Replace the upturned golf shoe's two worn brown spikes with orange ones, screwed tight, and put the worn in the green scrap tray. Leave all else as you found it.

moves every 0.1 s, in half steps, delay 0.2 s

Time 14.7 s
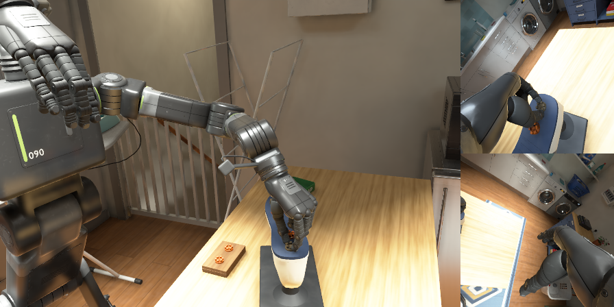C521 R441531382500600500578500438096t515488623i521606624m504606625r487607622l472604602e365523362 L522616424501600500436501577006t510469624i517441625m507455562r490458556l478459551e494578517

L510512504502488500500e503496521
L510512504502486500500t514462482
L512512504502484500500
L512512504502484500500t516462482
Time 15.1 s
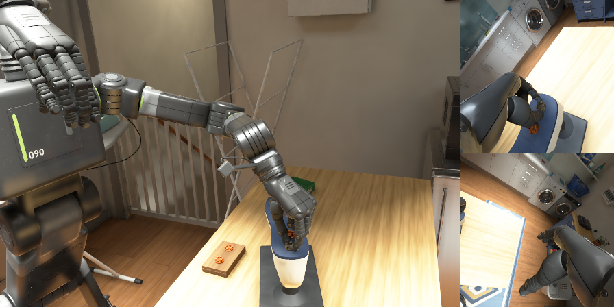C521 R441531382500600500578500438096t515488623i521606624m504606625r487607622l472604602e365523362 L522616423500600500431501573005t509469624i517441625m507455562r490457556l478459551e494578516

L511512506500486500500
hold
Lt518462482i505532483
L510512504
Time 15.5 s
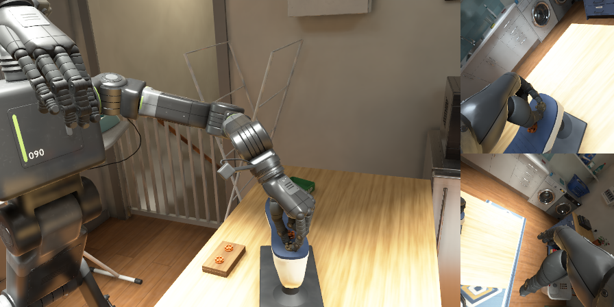C521 R441531382500600500578500438096t515488623i521606624m504606625r487607622l472604602e365523362 L522616423500600499425501566005t509468624i518442625m507455562r490457556l478459551e494578515

hold
L510512504502496500500t518462481
L510512504502494500500
L510512504502490500500
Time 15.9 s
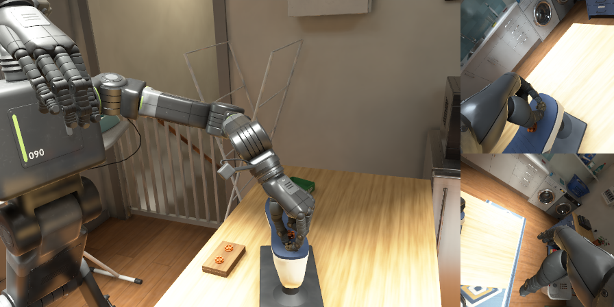C521 R441531382500600500578500438096t515488623i521606624m504606625r487607622l472604602e365523362 L522616424500600499425501566006t511469624i517441625m507455562r490457556l478459551e494578515

L506512501500488500500t506462482i507531484
L503512496500486500500t498464483
L501512494502484502500
L501512494502484502500t494465484i507531484
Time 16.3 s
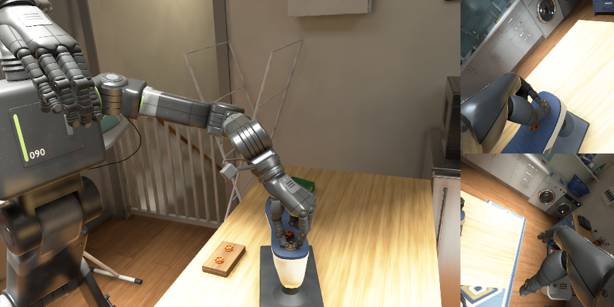C521 R441531383500600500578500438096t515488623i521606624m504606625r487607622l472604602e365523362 L523616425501600500421501562004t529468624i516442625m507455562r490457556l478459551e494578515

hold
hold
L503512494t494465484i507532483
hold
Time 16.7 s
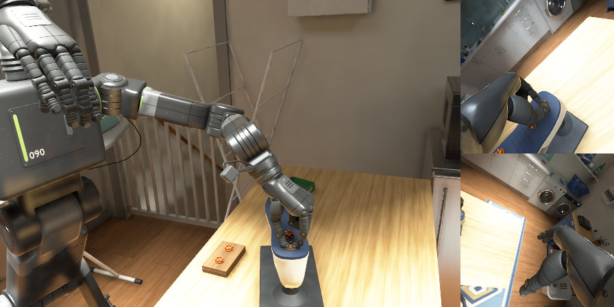C521 R441531382500600500578500438096t515488623i521606624m504606625r487607622l472604602e365523362 L523616425500600500416501554004t527468624i516442625m507455562r490457556l478459551e493578514

Lt493464483
L501510492502492500500t491470488i505527487
L500506490502480500500t490474490i504523489
L500504490500462500500t491477492i504520492
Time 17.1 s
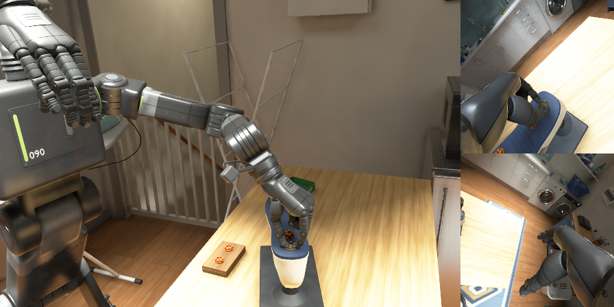C521 R441531382500600500578500438096t515488623i521606624m504606625r487607622l472604602e365523362 L523616425500600500415500553005t525468624i516441625m507455562r490457556l478459551e493578514

L499504492500440500500t496479492i502519492
L501504494500422500500t503480494i499518493e491496454
L505504495500410500500t508482495i500516494
L505504497502406500500t508482495i503516494
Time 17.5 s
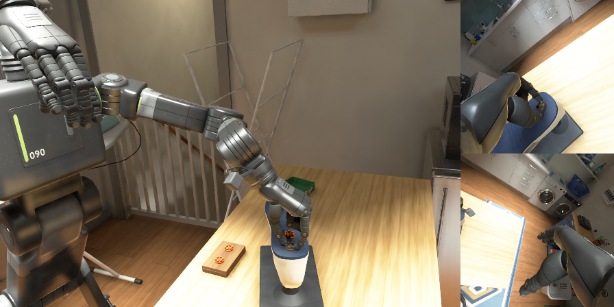C521 R441531382500600500578500438096t515488623i521606624m504606625r487607622l472604602e365523362 L522616424500600500403500524006t511469624i517440626m507455562r490457556l478459551e492579508

L503504496502406500500t507482495i503514495
L503504492500406500500t506483495i502514495
L506506491500406500500t504483495e470472424
L506506489500416500500t502491498i500507498e477450431
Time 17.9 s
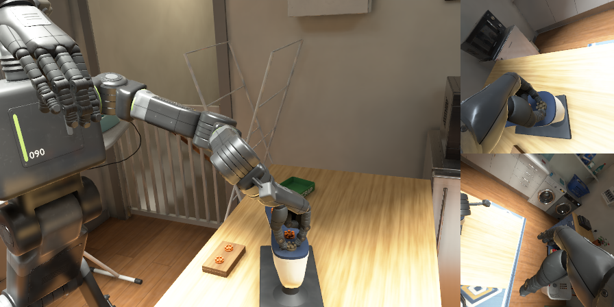C521 R441531382500600500578500438096t515488623i521606624m504606625r487607622l472604602e365523362 L522616424500600500408500461008t514470625i517440626m507455562r490457556l478459551e487578491

L508506487500436500500t501500500i501500500e481452452
L508506489500470500500t501501500i501500500e500470488
L506506491500506500500t501502500i500499500e522498530
L505504495500544502500t501502500i500500499e547512570
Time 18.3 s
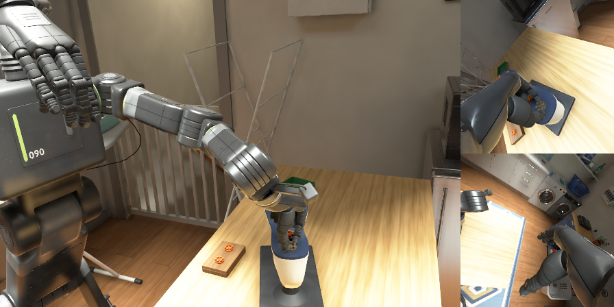C521 R441531382500600500578500438096t515488623i521606624m504606625r487607622l472604602e365523362 L522616424501600500440500420009t513471625i516437626m507455562r490457556l478459551e480570475

L507504497500576502500t501503500i500499499
L504504499500598502500t501504500i500496499m500501504r500501504l500501502
L502502498500610502500t501502500m500502507l501502505e559498627
L502504498500614502500i499497500m500502508r500502507l500501504
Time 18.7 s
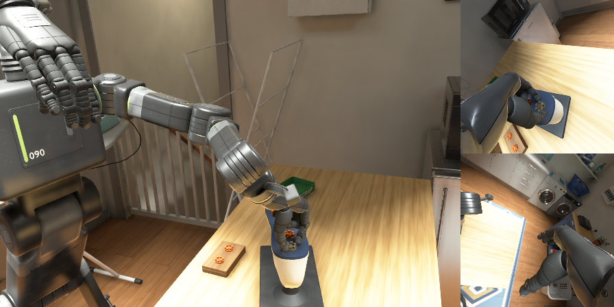C521 R441531382500600500578500438096t515488623i521606624m504606625r487607622l472604602e365523362 L523616423501600500415500447013t514473625i516435625m507455562r490457556l478459551e485571482

L502504498500618500500i499500500m499500506
L502504498500616500500m499499505r500499503l500500502e528492618
L503502496500616502500m500500502r500500502
L503502494500612502500m500500502r500500502e512484589
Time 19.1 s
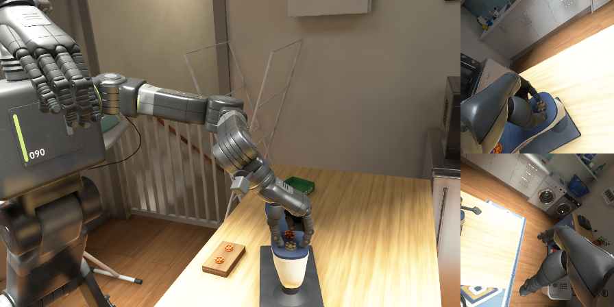C521 R441531382500600500578500438096t515488623i521606624m504606625r487607622l472604602e365523362 L522616424500600501403500524016t515475625i515432625m506457571r490459563l478460556e493571504

L505502495498602502500r500501502l500500502e509480568
L507502495498594502500
L507502495498588502500
L507502495498588502500l501500501
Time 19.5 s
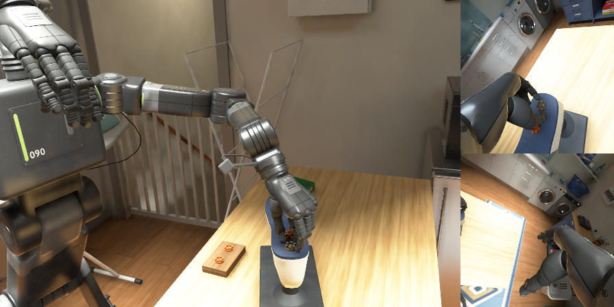C521 R441531382500600500578500438096t515488623i521606624m504606625r487607622l472604602e365523362 L522616424500600501445499584015t515475625i515432625m506457573r490459565l478460558e496569518

L507502495498588502500
L507502495500590500500l501501501
L509502493500592498500t500497499
L509504491498580500500t500493499i500504500
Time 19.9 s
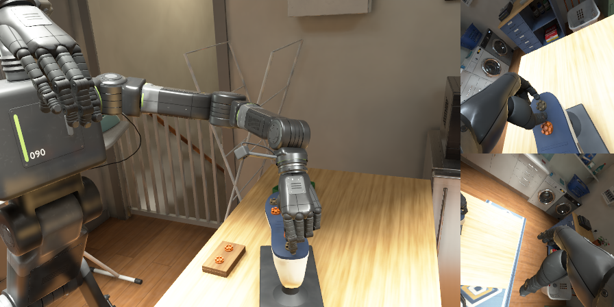C521 R441531382500600500578500438096t515488623i521606624m504606625r487607622l472604602e365523362 L522616424500600500504500600015t515475625i515432625m506457574r490460566l479460559e495570516

L509504491498564500500t500494500
L511504494500540498500t500499500i500504500
Lt500502500i500504500
Li500504500
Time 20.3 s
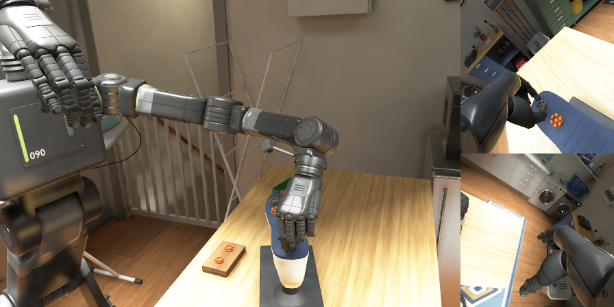C521 R441531382500600500578500438096t515488623i521606624m504606625r487607622l472604602e365523362 L522616424500600499553501585010t515471625i515435625m506457574r490460566l479461560e493570500

Li500503500
Lt500494499i500504499l500500499
Lt501490498i502508498m500500498r500500497l500500498
Li501507498m500500497l501500497
L511506498t501494499i501506498m500500497r500500497
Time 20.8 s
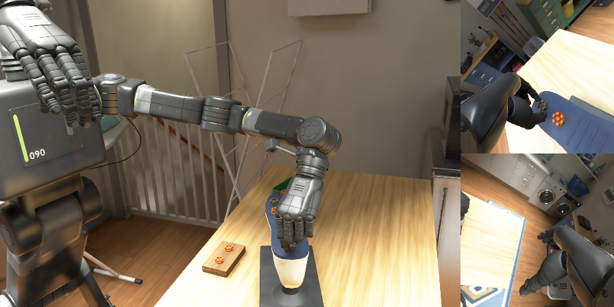C521 R441531382500600500578500438096t515488623i521606624m504606625r487607622l472604602e365523362 L522616423501600500556500583010t515472624i515437626m506457574r490460566l479461560e492569496

Lt501495499m500500497r500500497l501500497
Li501507498m500500497r500500497
Lt501494498i501509497m500500497r500500497l500500498
Lt501492498i501510497m500500497r500500497l500500498
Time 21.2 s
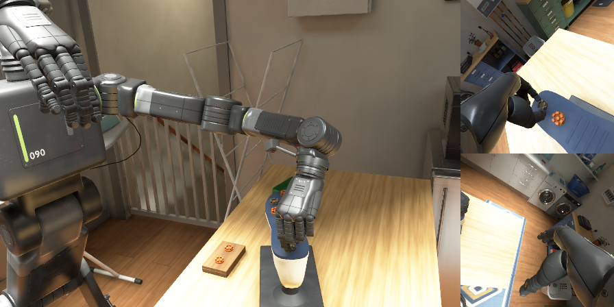C521 R441531382500600500578500438096t515488623i521606624m504606625r487607622l472604602e365523362 L523616424501600500556500583008t515470624i515437625m506457570r490460562l479461556e492569497

Lt502491498i502511497m500500497l500499498
L509506497500496502500t502489497i502513496m500500497r500499498l500499498
L506506499500482502500e518502566
L504506501502460500500m500499498r499499499l500499499
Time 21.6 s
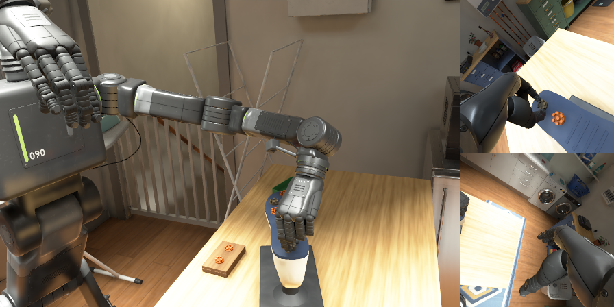C521 R441531382500600500578500438096t515488623i521606624m504606625r487607622l472604602e365523362 L523616424501600500556500583007t514469624i515437625m506457566r490460558l479460553e492569497

L502506502502432500500r499499499l500499499
L502506502500412500500
L502504500498410502500
L500506500498414502500t504491498i502512497m500499499r500499499l500499499
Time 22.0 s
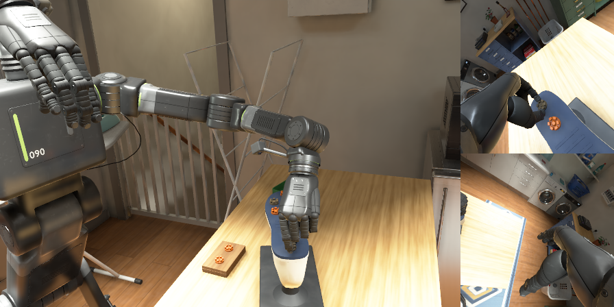C521 R441531382500600500578500438096t515488623i521606624m504606625r487607622l472604602e365523362 L523616424501600501525499597007t513468624i515437625m506456564r490459557l478459552e494570507

L500506498500416502500
L500504498500414500500
L501506496500414500500
L501506496500406500500i502514496r500499500
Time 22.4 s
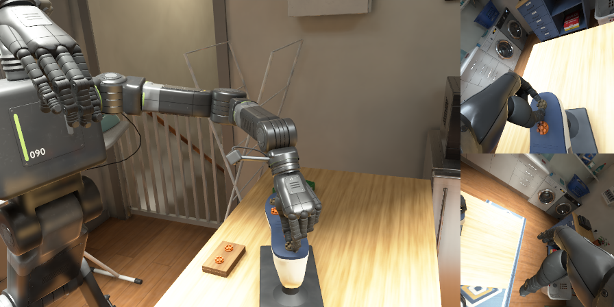C521 R441531382500600500578500438096t515488623i521606624m504606625r487607622l472604602e365523362 L523616424500600501465499594007t514468624i515436626m506455563r490458556l478458551e496569519

L501506496500396500500
L501506494500390500500
L501506494500384498500
L501504494502380498500e481502414
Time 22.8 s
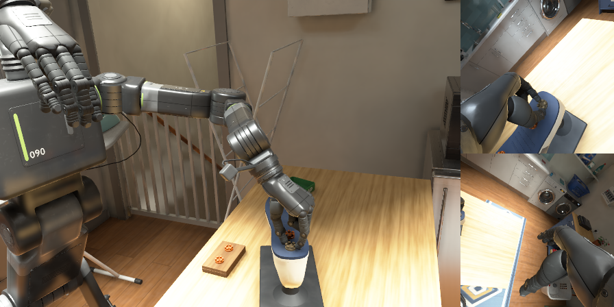C521 R441531382500600500578500438096t515488623i521606624m504606625r487607622l472604602e365523362 L522616425499600500414500551007t515468624i515437625m506455562r490457556l478458551e496568515

L501504492502380498500
L503504492502382500500
L504506490502382500500i501510497e455496400
L506506491502398500500t502494499i500505499e457486414
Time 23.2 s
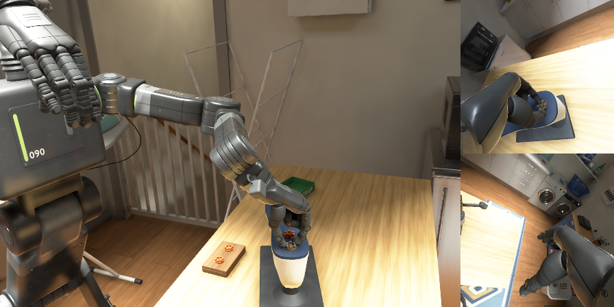C521 R441531382500600500578500438096t515488623i521606624m504606625r487607622l472604602e365523362 L522616425500600500404500472008t514470624i515439625m506455562r490457556l478458551e491570497

L506506489500424498500t501500500i500499500e468482436
L508506489500464498500t501501500i500499500
L507506493500506500500t502501500i500499500
L505504497500546500500t502502500i500499500
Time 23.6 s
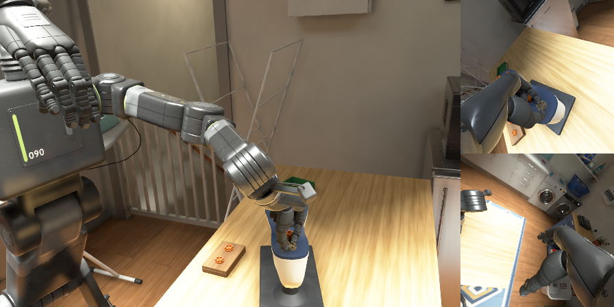C521 R441531382500600500578500438096t515488623i521606624m504606625r487607622l472604602e365523362 L522616424500600500439500421010t513471624i515437626m506455562r490457556l478458551e481568476

L504504499500576500500t501503500i500498500
L504504499502596500500
L504504499502608502500t500501500i500498500m500500502r500501502l500501501e555490626
L502502498500616502500m500501505r500503503l500502504
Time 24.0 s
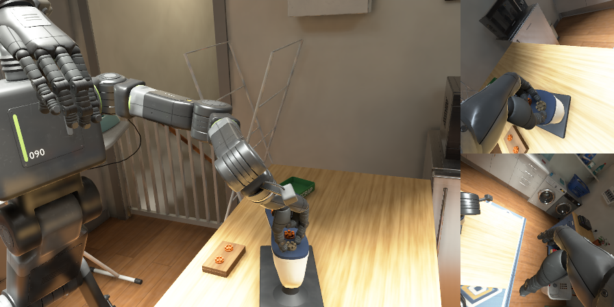C521 R441531382500600500578500438096t515488623i521606624m504606625r487607622l472604602e365523362 L522616424501600500415501448014t514474624i515434626m506455562r490457556l478458551e486569484

L501502496500618502500m500501504r500503504l500501503
L501504496500618502500m500501506r500501506l501501506
L503504496498618502500m500499504r500500505l501501504e517488608
L503502496498610502500m500499504l501501504
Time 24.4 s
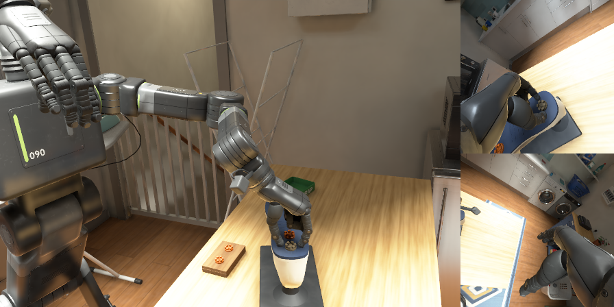C521 R441531382500600500578500438096t515488623i521606624m504606625r487607622l472604602e365523362 L522616424500600501403500526015t514474624i515433626m506456567r490460560l478460554e494568505

L503502494498600502500m500500502r500500502e508478566
L505504493498590502500m500500502
L505502493498584502500
L505502495500584500500m500500502
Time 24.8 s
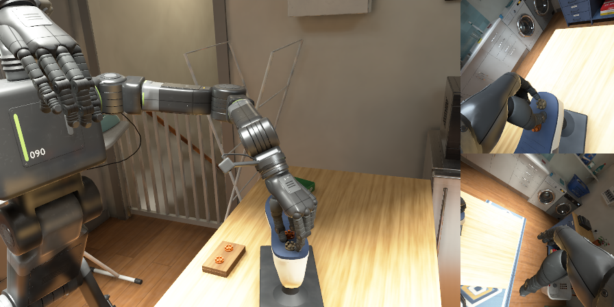C521 R441531382500600500578500438096t515488623i521606624m504606625r487607622l472604602e365523362 L522616425500600501446499584016t514474624i515432626m507456571r490460565l479461559e496566519

L505504495500584500500i500500499
L507504495500588500500m500501501
L509502493498590500500t501499500i500501500m500501501r500500501l500500501
L509504493498582500500t501495500i500503501
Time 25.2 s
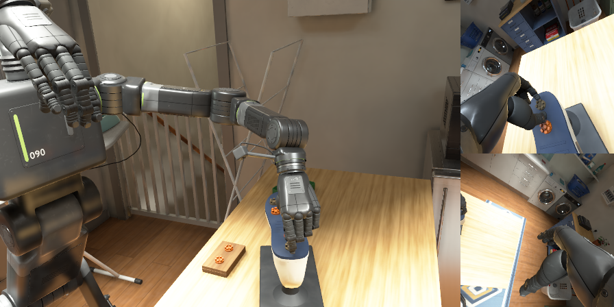C521 R441531382500600500578500438096t515488623i521606624m504606625r487607622l472604602e365523362 L522616425500600501503499600015t514474624i515433625m507456573r490460565l479461559e496568517

L509504491500566500500
L509504493500542500500t500495500i500505500
L511504494500518498500t500496500i501507500
L511504496t499500500i501507500
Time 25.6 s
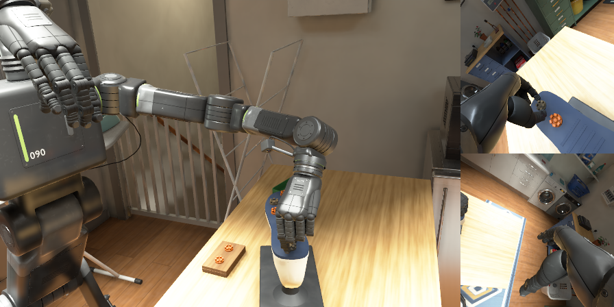C521 R441531382500600500578500438096t515488623i521606624m504606625r487607622l472604602e365523362 L522616424500600500553500585010t515471625i515435626m507457574r490460566l479461560e493569501

Lt500495498i501506498l500500499
Lt500490497i501510496m500500497r500500498l500500498
L511506496502496500500t501485496i502514495r500500497l501500497
L509506495502482500500m500500497r500500497
